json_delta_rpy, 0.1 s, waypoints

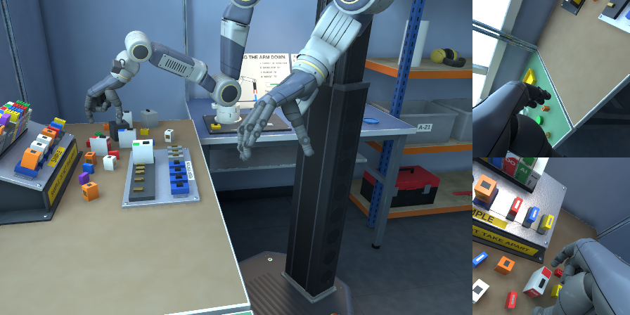R 490 -315 918, 0 1 -100, 79 -62 0, 44, tips 15 6 124, 15 87 125, 6 44 74, -10 40 66, -21 39 60. L 341 280 1004, 15 36 -92, -92 38 0, 96, tips 15 12 123, 21 -106 124, 4 -106 125, -13 -107 122, -28 -104 102. Base. Camera 727 716 1244, -52 -75 -40, -83 56 3

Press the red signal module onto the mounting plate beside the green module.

{"right": {"position": {"x": 8.1, "y": -16.1, "z": -6.8}, "rotation": {"roll": -0.2, "pitch": -0.2, "yaw": 1.5}, "thumb": {"thumb_x": 0.0, "thumb_y": 0.1, "thumb_z": 0.0}, "index": {"index_x": -0.4, "index_y": 1.1, "index_z": -0.1}, "middle": {"middle_x": 0.0, "middle_y": 0.2, "middle_z": -0.6}, "ring": {"ring_x": 0.0, "ring_y": 0.1, "ring_z": 0.1}, "little": {"little_x": 0.3, "little_y": 0.4, "little_z": -0.3}}, "left": {"position": {"x": -0.6, "y": 0.2, "z": 0.3}, "rotation": {"roll": -0.3, "pitch": 0.2, "yaw": 0.2}}, "base": {"forward": 0.4, "left": 0.0, "turn_left": 0.0}}
